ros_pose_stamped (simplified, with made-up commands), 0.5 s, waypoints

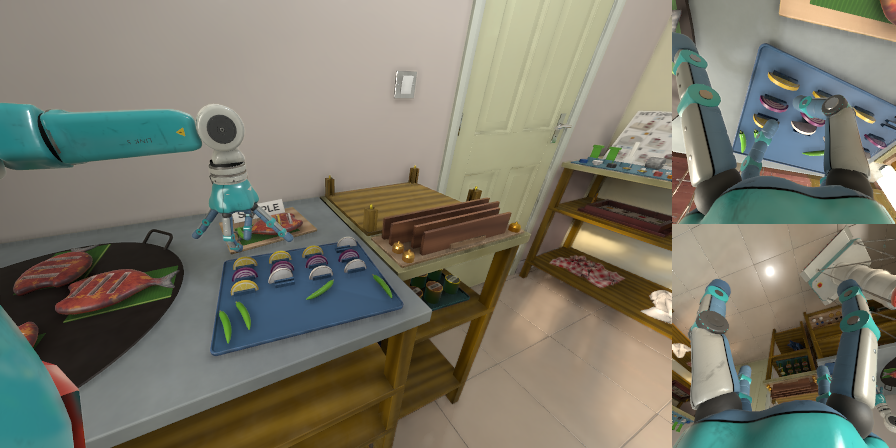R 301 -379 424, 0 0 -100, 0 100 0, 126, tips 0 -73 123, 72 0 123, 0 72 123, -72 0 123. L 353 477 78, 0 0 -100, 81 58 0, 27, tips 0 22 123, 94 0 111, 0 -18 122, -96 0 109. Base. Head 40 27. Camera 146 59 334, 68 57 -45, 64 -77 0
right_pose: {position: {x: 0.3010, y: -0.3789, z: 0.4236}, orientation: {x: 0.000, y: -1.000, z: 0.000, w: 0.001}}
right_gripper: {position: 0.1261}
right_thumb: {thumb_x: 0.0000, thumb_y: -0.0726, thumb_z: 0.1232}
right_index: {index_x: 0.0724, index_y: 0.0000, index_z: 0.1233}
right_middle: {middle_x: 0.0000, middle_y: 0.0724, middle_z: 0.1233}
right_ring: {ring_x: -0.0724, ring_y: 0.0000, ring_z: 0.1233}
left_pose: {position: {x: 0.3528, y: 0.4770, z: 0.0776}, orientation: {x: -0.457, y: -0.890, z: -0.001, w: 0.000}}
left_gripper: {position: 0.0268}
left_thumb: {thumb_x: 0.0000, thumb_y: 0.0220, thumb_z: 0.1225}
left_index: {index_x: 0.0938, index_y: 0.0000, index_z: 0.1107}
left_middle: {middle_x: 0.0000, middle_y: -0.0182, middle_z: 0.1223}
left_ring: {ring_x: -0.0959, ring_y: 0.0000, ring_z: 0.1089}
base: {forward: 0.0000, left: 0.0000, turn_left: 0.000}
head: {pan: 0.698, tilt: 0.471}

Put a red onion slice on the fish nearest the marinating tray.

right_pose: {position: {x: 0.3011, y: -0.3789, z: 0.4237}, orientation: {x: 0.000, y: -1.000, z: 0.000, w: 0.000}}
right_index: {index_x: 0.0723, index_y: 0.0000, index_z: 0.1233}
left_pose: {position: {x: 0.3353, y: 0.4598, z: 0.0606}, orientation: {x: -0.283, y: -0.959, z: -0.002, w: 0.000}}
left_gripper: {position: 0.0252}
left_thumb: {thumb_x: 0.0000, thumb_y: 0.0192, thumb_z: 0.1233}
left_index: {index_x: 0.0956, index_y: 0.0000, index_z: 0.1089}
left_middle: {middle_x: 0.0000, middle_y: -0.0195, middle_z: 0.1237}
left_ring: {ring_x: -0.0954, ring_y: 0.0000, ring_z: 0.1090}
